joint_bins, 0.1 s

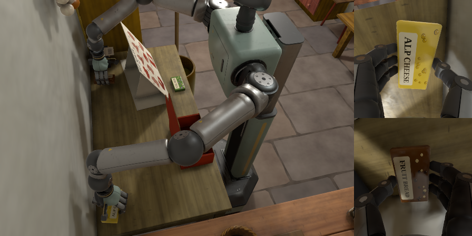R joints 100 35 -124 69 -65 16 43, 637 -338 905, 1 -2 -100, 13 99 -2, 54, tips 0 -37 145, 23 35 147, 0 35 147, -23 35 146. L joints 98 36 -123 62 -67 18 -76, 643 379 899, 0 0 -100, 97 -24 0, 57, tips 0 42 145, 23 -33 147, 0 -33 147, -23 -33 146. Torso joints 764. Base. Camera 485 803 1961, -13 -59 -79, -98 21 1

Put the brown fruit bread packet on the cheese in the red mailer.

137 125 126 140 122 119 123 79 128 128 128 128 128 128 128 128 128 128 128 128 133 133 132 142 123 123 140 85 128 128 128 128 128 128 128 128 128 128 128 128 128 128 128 128
